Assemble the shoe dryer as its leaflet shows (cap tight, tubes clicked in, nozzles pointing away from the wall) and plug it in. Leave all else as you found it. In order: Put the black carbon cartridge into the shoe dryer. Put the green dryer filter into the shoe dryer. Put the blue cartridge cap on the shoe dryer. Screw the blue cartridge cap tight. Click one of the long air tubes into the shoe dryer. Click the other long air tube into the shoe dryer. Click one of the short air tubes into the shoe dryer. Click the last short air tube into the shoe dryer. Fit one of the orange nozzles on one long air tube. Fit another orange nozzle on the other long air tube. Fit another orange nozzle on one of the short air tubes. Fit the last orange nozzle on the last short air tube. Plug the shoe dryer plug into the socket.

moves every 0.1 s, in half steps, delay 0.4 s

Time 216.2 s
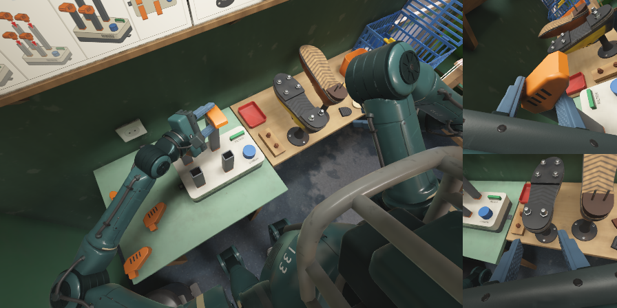C564 R597636347438564546560500580052e563569319 L491630340559525577529582451043e425636235

hold
hold
L491496493
L477490476
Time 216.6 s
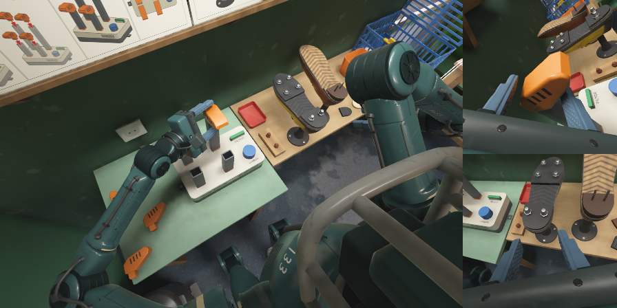C564 R597636347438564546560500580052e563569319 L491630339559526576529582450063e425636234

L465482458506498503500
L458470448516498512500
L463456456527496525508
L481444476545494543500
L495438493559494554500
